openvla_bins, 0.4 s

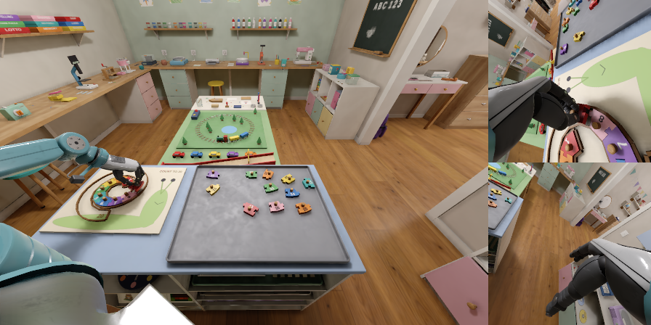R 521 225 10, 0 76 65, 49 -57 66, 96, tips 15 -12 123, 21 106 124, 4 106 125. L -430 76 632, -16 71 68, -83 27 -48, 4, tips 15 -36 124, 24 -54 126, 6 -56 125. Base. Head 29 41. Camera 529, 0 -76 -65

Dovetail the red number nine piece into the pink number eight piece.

128 128 128 128 128 128 255 128 128 128 128 128 128 128 128 128 128 129 129 128 128 128 0 129 128 129 128 128 128 128 128 128 128 128 128 128 128
